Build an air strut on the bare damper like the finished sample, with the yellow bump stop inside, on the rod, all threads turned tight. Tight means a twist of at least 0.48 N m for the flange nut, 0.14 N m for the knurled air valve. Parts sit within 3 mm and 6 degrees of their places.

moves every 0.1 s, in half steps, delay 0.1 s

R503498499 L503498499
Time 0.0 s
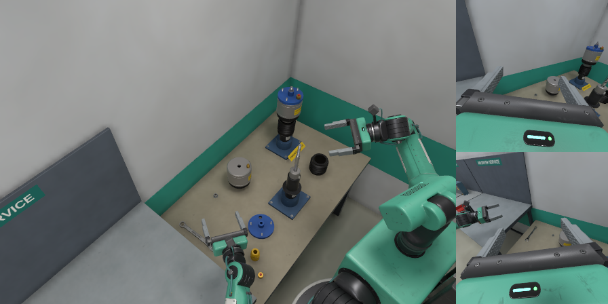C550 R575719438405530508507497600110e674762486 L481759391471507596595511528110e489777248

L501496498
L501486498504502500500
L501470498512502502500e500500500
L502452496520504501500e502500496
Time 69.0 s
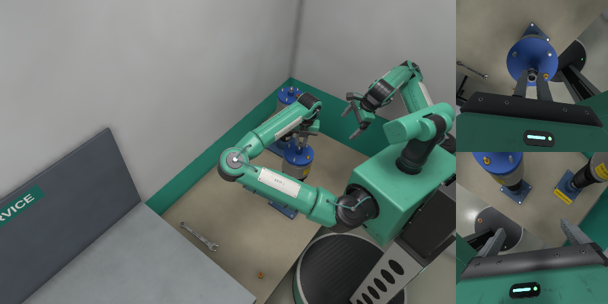C550 R615759491467594509493488599110e691738550 L564765475500600500598500480018e495723417

L502516496500508500500
L502510496498548499500
L503504497498590499500
L503504497498610499500e497528512
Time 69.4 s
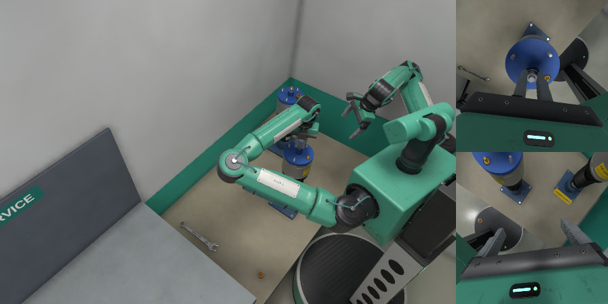C550 R615759491467594509493488599110e691738550 L564767476500600500595500468018e494726418

L503504497498614499500
L503502497498614499500
L503502497498610499500
L503502497498608499500e499506502
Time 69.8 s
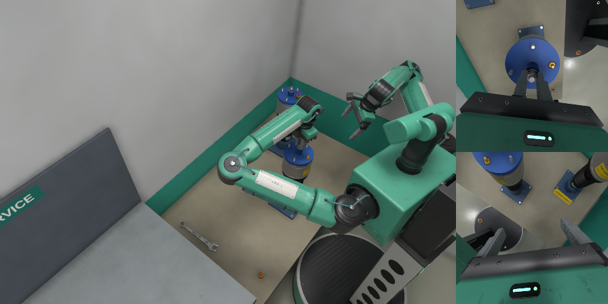C550 R615759491467594509493488599110e691738550 L564768475500600501543501410018e493731420

L502502496498608499500e503494499
L503502499498608499500
L501502498498608499500e501506503
L503500499498608499500e504492502
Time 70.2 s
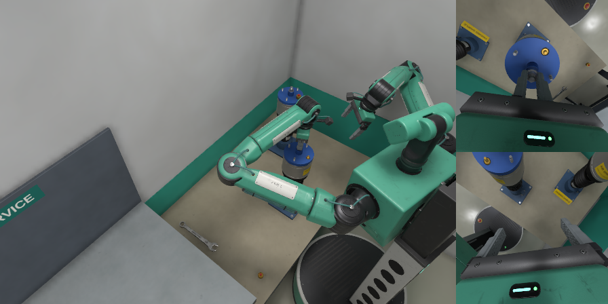C550 R616759491467594509493488599110e691738550 L564768475500600501467501406018e493733420

L503500499498608499500
L503500499498608499500e501510507
L503500499497608501500e500494500
L503500499498606499500
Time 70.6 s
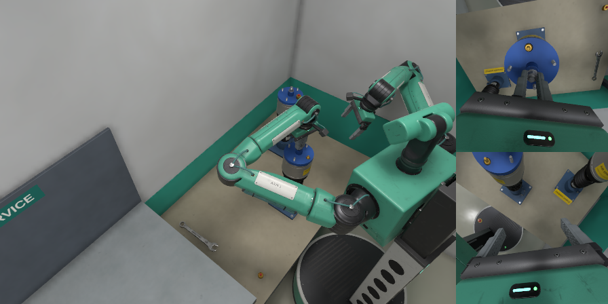C550 R615759491467594509493488599110e691738550 L564768475500600500410500456018e493733420

L503500499498606499500e502516510
L503500499498608499500
L504498500500602500500
L504498500500566500500
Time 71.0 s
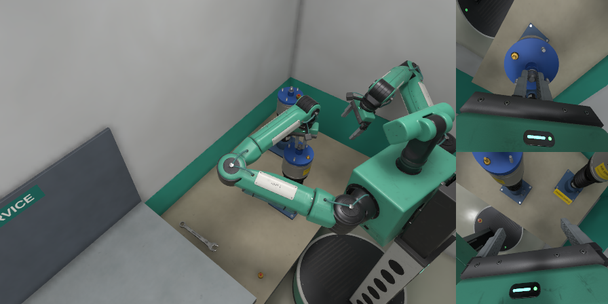C550 R615759491467594509493488599110e691738550 L564768475500600500405500530018e493735421

hold
hold
hold
L504498500500502500516
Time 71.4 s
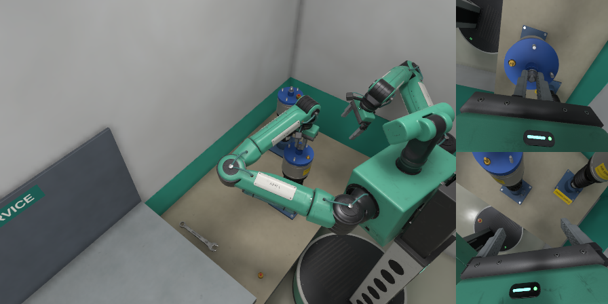C550 R615759491467594509493488599110e691738550 L564768475500600500417500556018e493737422

hold
hold
hold
L501500498500474500500e500490496
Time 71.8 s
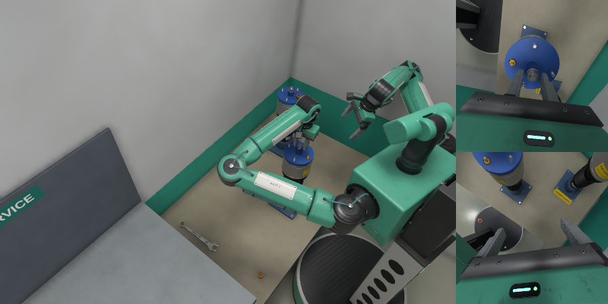C550 R616759491467594509493488599110e691738550 L564768475500600500418500557034e493737422

L501500498500430500500
L501498498502398501500
L502498496502386501500e500476489
L502498496500386500500
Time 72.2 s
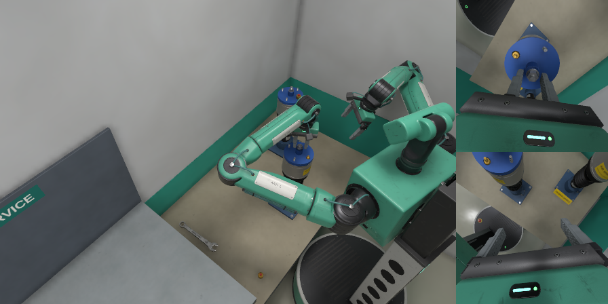C550 R616759491467594509493488599110e691738550 L564768475500600500400500507034e493734421

L501498498500386500500e501470487
L501498498502384501500
L501496498502384501500
L501498498502386501500e502476490
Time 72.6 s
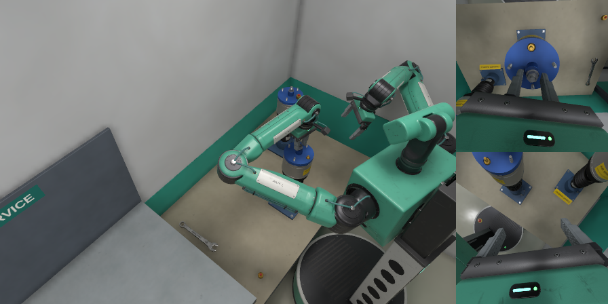C550 R615759491467594509493488599110e691738550 L564768475500600500421500439034e494728418

L501498498502386501500
L501498498502386501500e505470489
L501498498500386500500
L501498498500384500500
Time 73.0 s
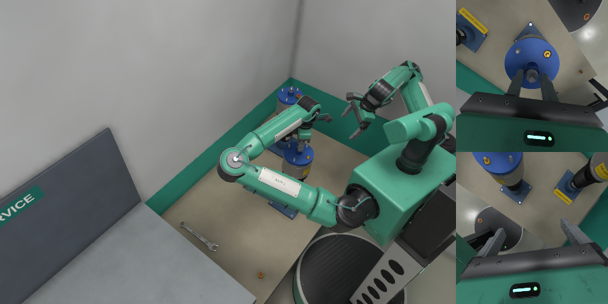C550 R615759491467594509493488599110e691738550 L564768475500600500502500400034e495722416

L501498498502384501500e508470490
L501498498501386503500
L502498496501386503500e510466491
L501498498502386501500
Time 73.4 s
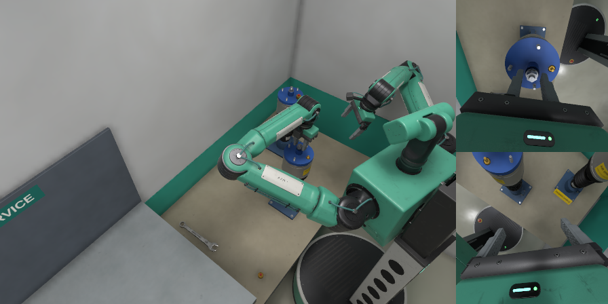C550 R615759491467594509493488599110e691738550 L564767475500600500569500427034e496715414

L501498498502386501500
L501498498502384501500e513468490
L501498498501384503500
L501498498501386503500
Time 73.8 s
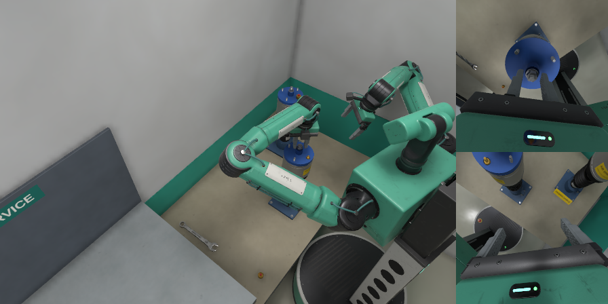C550 R615759491467594509493488599110e691738550 L564768475500600500600500502034e498709412

L501498498502386501500e515466491
L501498498502386501500
L502498496501384503500
L502498496501400503500e518468493
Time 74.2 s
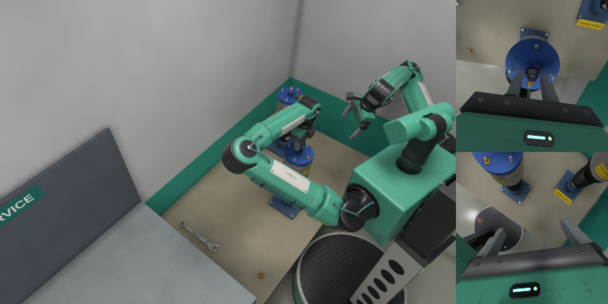C550 R615759491467594509493488599110e691738550 L564767475500600500557500582034e501701409

L501498498502426501500
L501498498500452500500
L499498497500472500500
L501498498500486500500
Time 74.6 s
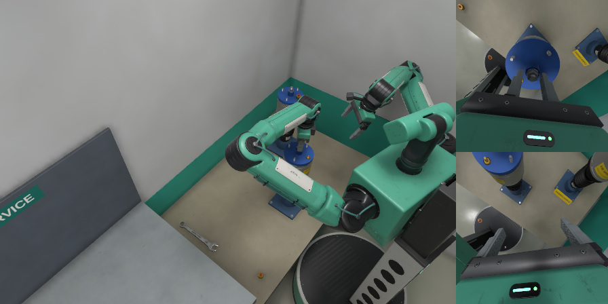C550 R616759491467594509493488599110e691738550 L564767475500600500512500599034e504696408

hold
hold
L501500498500500500473
hold
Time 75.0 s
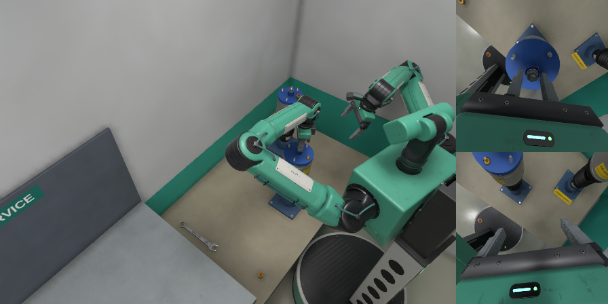C550 R615759491467594509493488599110e691738550 L564767475500600500508500600034e505696408

hold
hold
L502498496500508500500
L502498496500546500500
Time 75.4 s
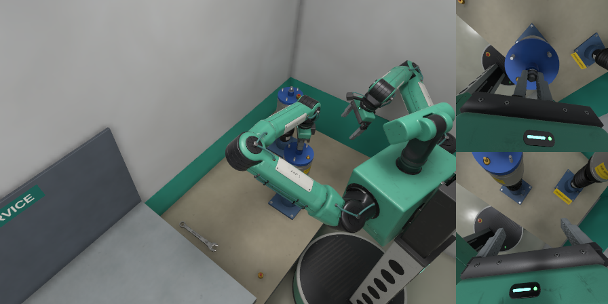C550 R616759491467594509493488599110e691738550 L564767476500600500508500600018e505696408

L502498496500586500500e485526509
L502498496498608499500
L502498496498612499500
L502498496498612499500e482538512
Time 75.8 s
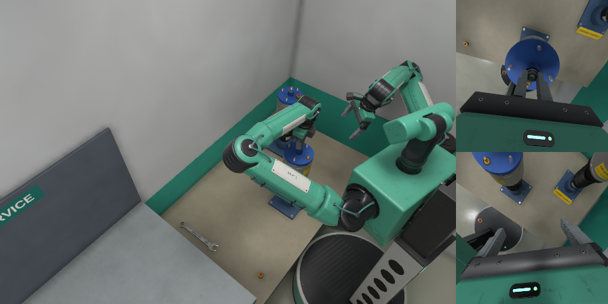C550 R615759491467594509493488599110e691738550 L564767476500600500564500577018e502700409

L502498496496612498500
L502498496496612498500
L502498496498612499500e488534512
L502498496498612499500
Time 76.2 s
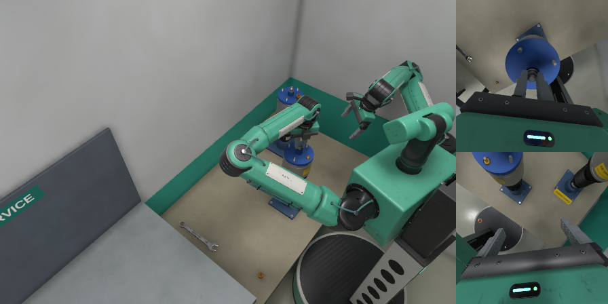C550 R615759491467594509493488599110e691738550 L564768476500600500600500506018e499708412

L502498496498612499500
L502498496498612499500e491530511
L502498496498612499500
L503498497498612499500
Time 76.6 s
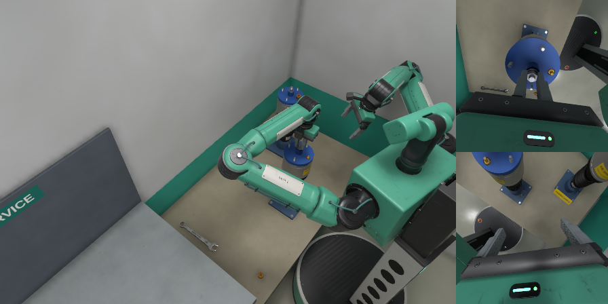C550 R615758491467594509493488599110e691738550 L564768475500600501573501432018e496714414

L503496497496612498500e491532511
L503496497496612498500
L503496497498612499500
L503496497498612499500e493528510
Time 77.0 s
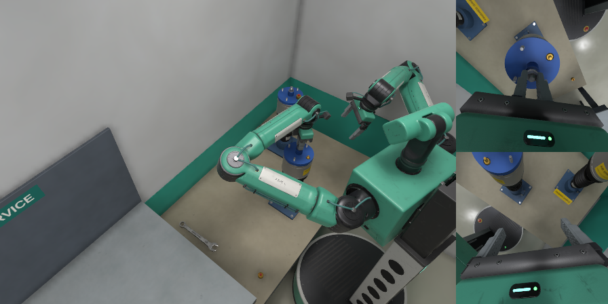C550 R615759491467594509493488599110e691738550 L564768475500600500511500401018e495721416

L503496497498612499500
L503496497498612499500
L503496497496612498500e497526512
L503496497496612498500
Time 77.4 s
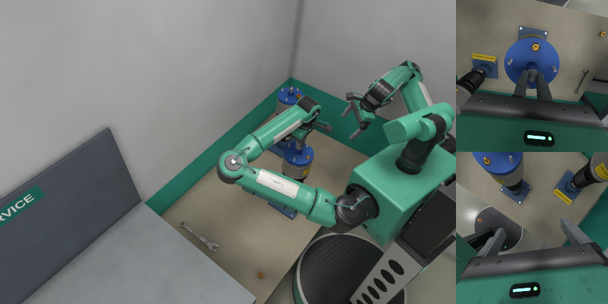C550 R615759491467594509493488599110e691738550 L564768475500600501435500424018e494727418

L503496499498612499500
L503496499498612499500e499528513
L503496499498612499500
L503496499498612499500
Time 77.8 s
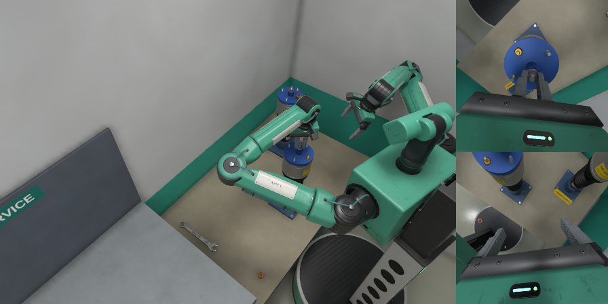C550 R615759491467594509493488599110e691738550 L564768475500600500400500495018e493732420

L503496499498606499500e500524511
L503496499500568500500
hold
L503496497500504500500
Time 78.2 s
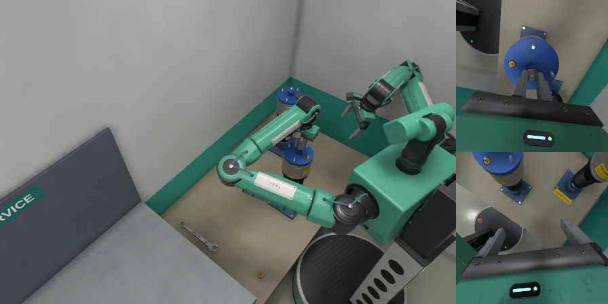C550 R615759491467594509493488599110e691738550 L564768475500600500420500560018e493737422

hold
L503496497500500500516
hold
hold
hold
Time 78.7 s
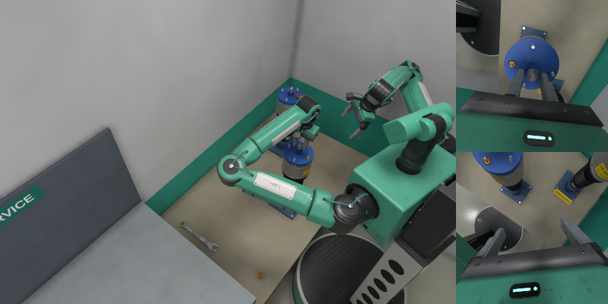C550 R615759491467594509493488599110e691738550 L564768475500600500421500561034e493737422

L500500500500492500500
L500500500500454500500
L501498498500412500500e498482490
L502498496502390501500
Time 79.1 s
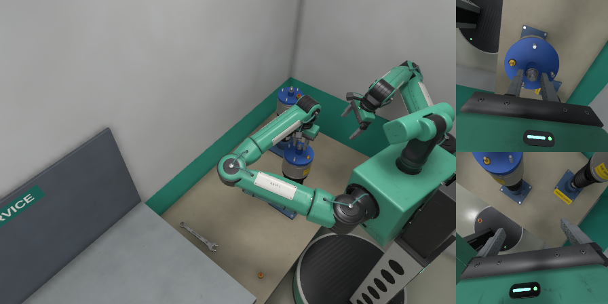C550 R615759491467594509493488599110e691738550 L564768475500600500417500556034e493736422

L503498497502386501500
L501498498502384501500e502474490
L501498498500384500500
L501498498502386501500e501472487
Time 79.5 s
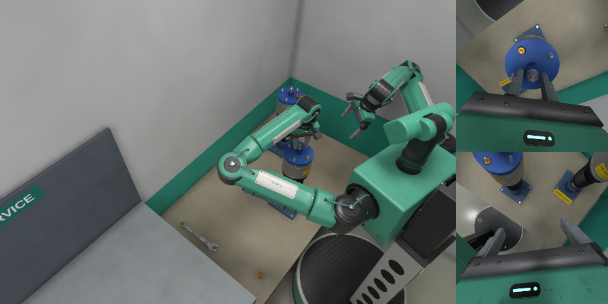C550 R615759491467594509493488599110e691738550 L564768475500600500404500471034e494731420

L501498498502386501500
L501498498502386501500e503472488
L501498498502384501500
L501498498502384501500
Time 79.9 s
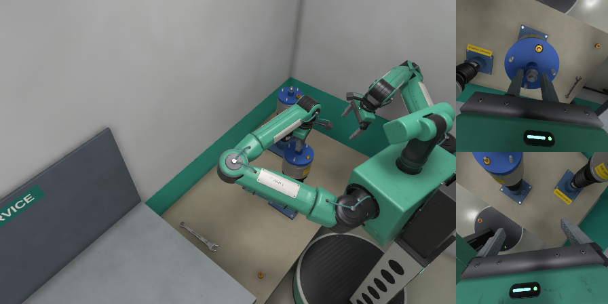C550 R615759491467594509493488599110e691738550 L564768475500600500457500410034e494725417

L501500498500386500500e505472489
L501500498500386500500
L501498498502386501500
L501498498501386503500e508470492
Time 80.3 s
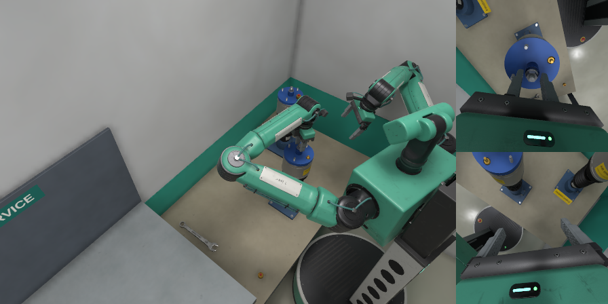C550 R615759491467594509493488599110e691738550 L564768475500600500538499408034e495719415

L502498496501384503500
L503498497502384501500
L501498498502386501500e511468489
L498498499502386501500
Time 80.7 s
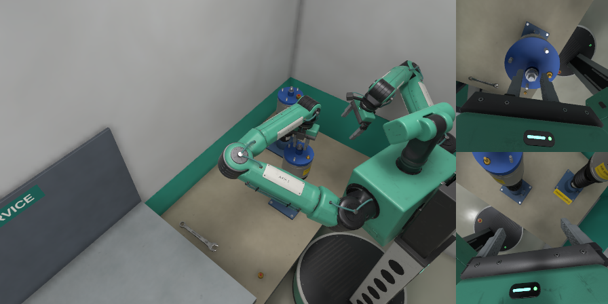C550 R616759491467594509493488599110e691738550 L564768475500600500594500466034e497713413

L501498498501386503500
L502498496501384503500e515466491
L501498498501384503500
L501498498502386501500
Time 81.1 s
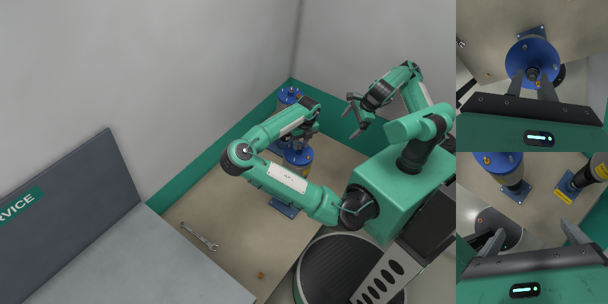C550 R615759491467594509493488599110e691738550 L564768475500600500588500547034e500705411

L501498498502390501500e518466493
L501498498501412503500
L502498496499438502500
L501500498500464500500
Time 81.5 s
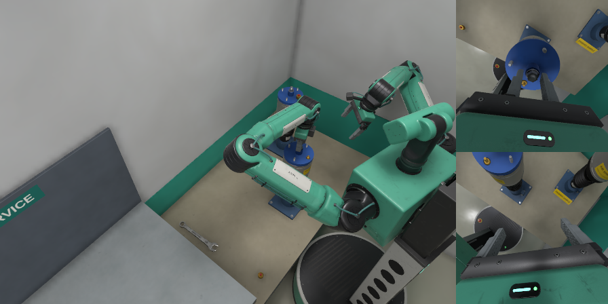C550 R615759491467594509493488599110e691738550 L564768475500600500537500593034e503698409

L501500498500480500500
hold
L501498498502498501500
hold
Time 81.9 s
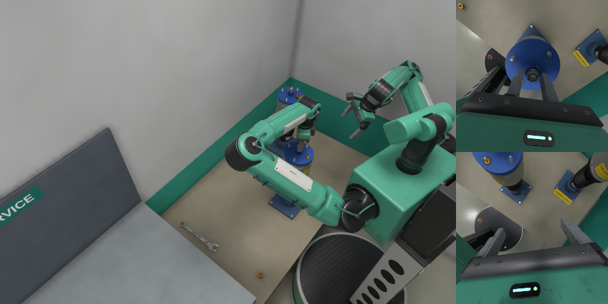C550 R615759491467594509493488599110e691738550 L564768475500600499513501599034e504697408

L501498498500500500473
hold
hold
hold
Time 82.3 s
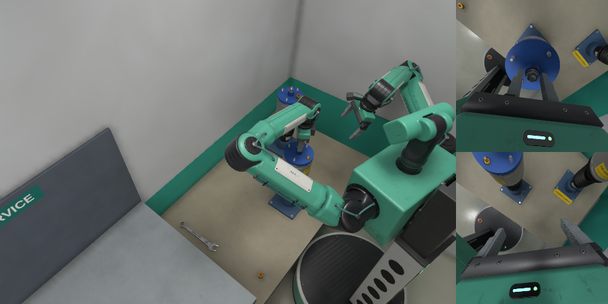C550 R615759491467594509493488599110e691738550 L564768475500600500513500599034e504697408

hold
hold
L502498496500524500500
L502498496498566499500
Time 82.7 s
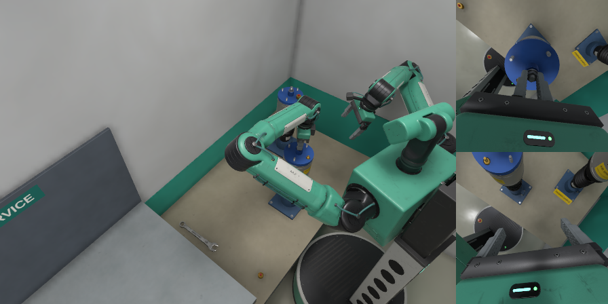C550 R616759491467594509493488599110e691738550 L564768476500600500513500599018e504697408

L502498496498598499500e483532510
L502498496499610497500
L502498496498612499500
L502498496498612499500e486534513
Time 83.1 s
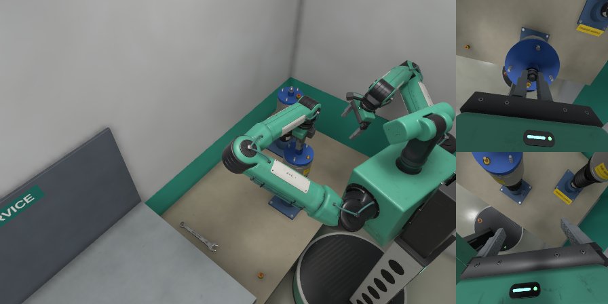C550 R616759491467594509493488599110e691738550 L564768476500600500567500574018e501702410

L502498496498610499500
L502498496498610499500
L502498496496610498500e488534512
L502498496496612498500
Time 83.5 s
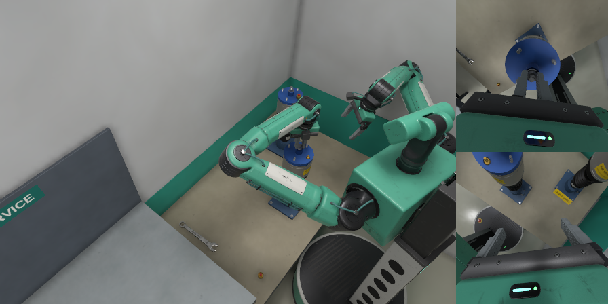C550 R616759491467594509493488599110e691738550 L564768476500600501600500503018e498710412

L502498496498612499500
L502498496498610499500e491530511
L502498496498610499500
L502498496498610499500
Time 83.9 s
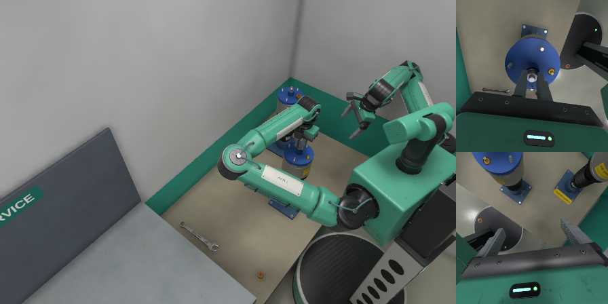C550 R615759491467594509493488599110e691738550 L564768475500600500571500430018e496716414

L502498496498612499500e493530510
L503498497498612499500
L503498497498610499500
L503498497496610498500e493528510
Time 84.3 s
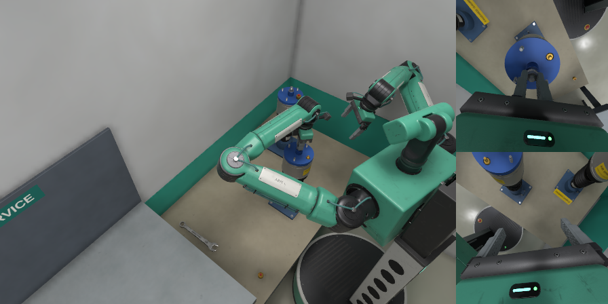C550 R615759491467594509493488599110e691738550 L564768475499600501498501400018e495722416

L503496497496610498500
L503496499498612499500
L503496499498612499500e497528512
L503496499498610499500
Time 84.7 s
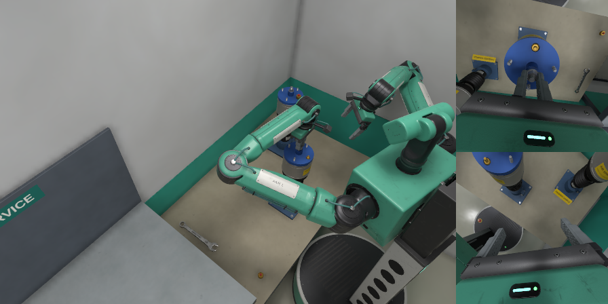C550 R615759491467594509493488599110e691738550 L564768475500600500427500432018e494728418

L503496499498610499500
L503496499498610499500e499528513
L503496499498610499500
L503496499500612500500e499522508
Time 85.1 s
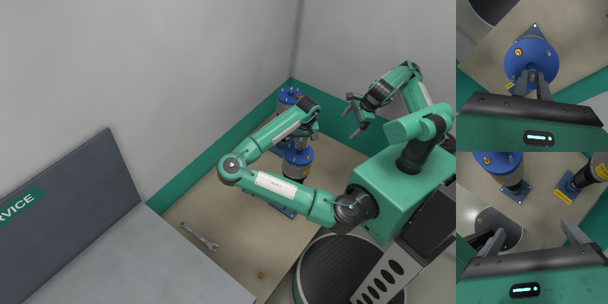C550 R615759491467594509493488599110e691738550 L564768475500600500400500505018e493734420

L503496499500588500500
L504496500500544500500
hold
hold
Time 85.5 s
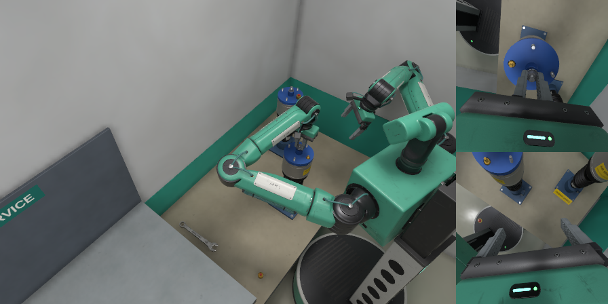C550 R615759491467594509493488599110e691738550 L564768475500600500420500560018e493737422

hold
L503496499500500500516
hold
hold
hold
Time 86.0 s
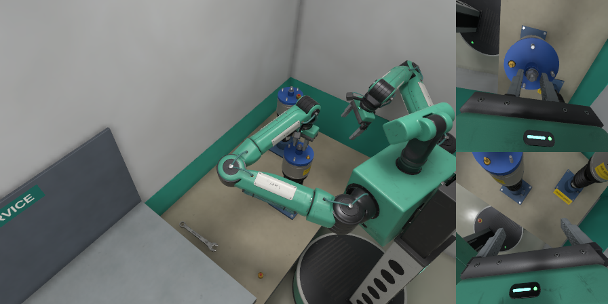C550 R615759491467594509493488599110e691738550 L564768475500600500421500561034e493737422

L501500498500474500500
L502500496500430500500
L502498496500398500500e501478492
L503498499502386501500
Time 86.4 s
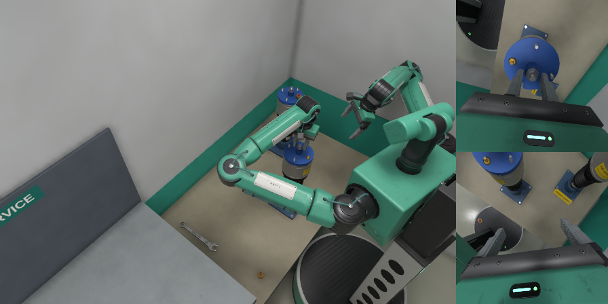C550 R615759491467594509493488599110e691738550 L564768475500600500409500542034e493736422

L501498498502384501500e501470487
L501498498502386501500
L501498498502386501500
L501500498500384500500e502476490
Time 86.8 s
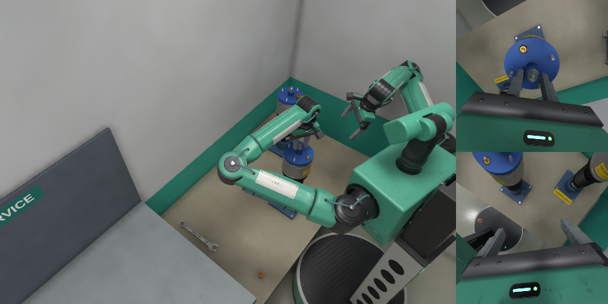C550 R615759491467594509493488599110e691738550 L564768475500600500408500461034e494730419

L501498498500384500500
L501498498502386501500
L501498498502386501500e505470489
L501498498502384501500
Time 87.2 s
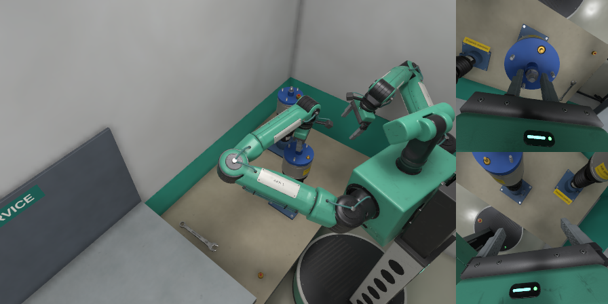C550 R615759491467594509493488599110e691738550 L564768475500600500467500406034e494725417

L502498496502384501500
L502500496502386501500e508474492
L501498498502386501500
L501498498502386501500
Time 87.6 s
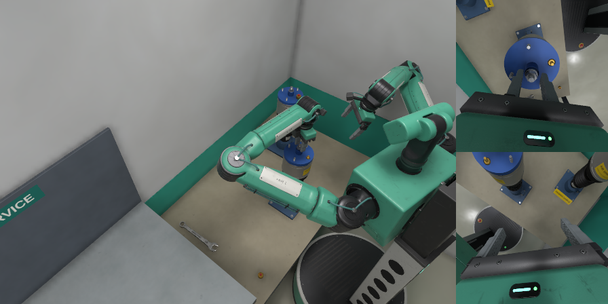C550 R615759491467594509493488599110e691738550 L564768475500600500548500412034e495718415

L501498498500386500500e509472493
L501498498499384502500
L501498498501384503500e512466492
L501498498501384503500
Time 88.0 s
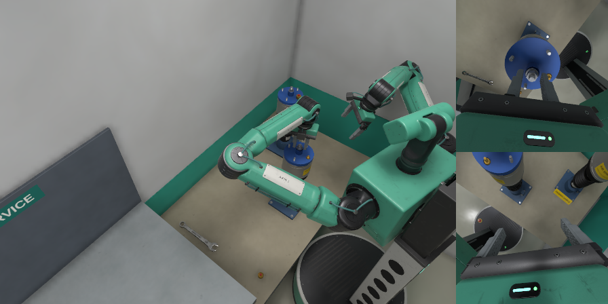C550 R615759491467594509493488599110e691738550 L564768475500600500597500477034e497712413

L501498498502386501500e514466488
L501500498502386501500
L501498498501386503500
L502498496501386503500e516464492
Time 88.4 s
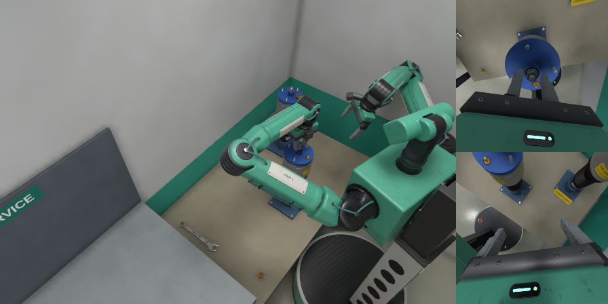C550 R615759491467594509493488599110e691738550 L564768475500600500583500556034e500705410

L501498498501400503500
L501498498502424501500
L501498498502452501500
L501498498500472500500
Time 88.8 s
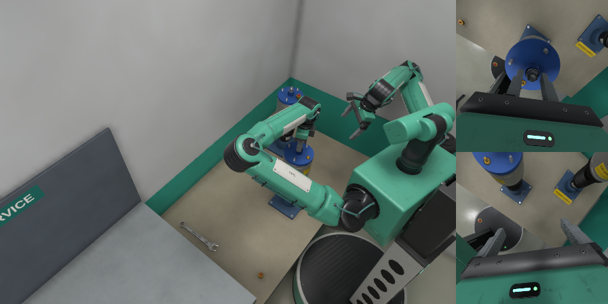C550 R616759491467594509493488599110e691738550 L564768475500600500531500595034e503698409

L501498498500486500500
hold
hold
L502500496500500500473
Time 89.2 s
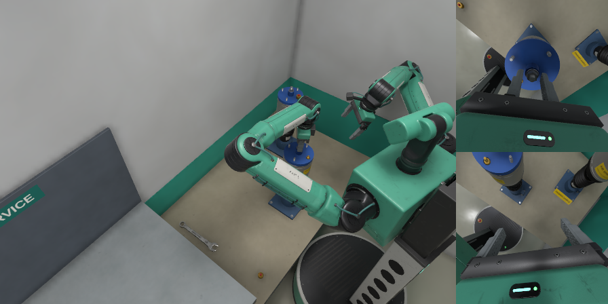C550 R615759491467594509493488599110e691738550 L564768475500600500512500599034e504697408

hold
hold
hold
L500498496500508500500
